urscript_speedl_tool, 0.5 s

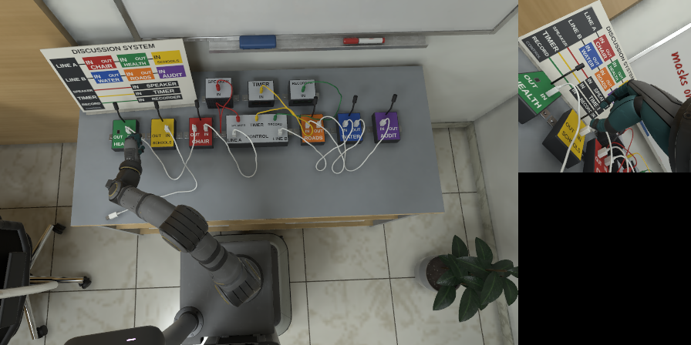R -364 1143 370, 16 83 54, -12 -52 84, 15, tips 13 20 105, 13 58 105, 5 36 62. Base. Camera 1280, 2 97 23, 100 -2 0

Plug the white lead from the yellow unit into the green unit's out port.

speedl(in_tool([0.061, -0.122, -0.061, -0.03, 0.92, -0.11]), a=5)
rq_move(208)
set_thumb([0.000, 0.000, 0.000])
set_index([0.000, 0.000, 0.000])
set_middle([0.000, 0.000, 0.000])
set_base([0.000, 0.000, 0.000])
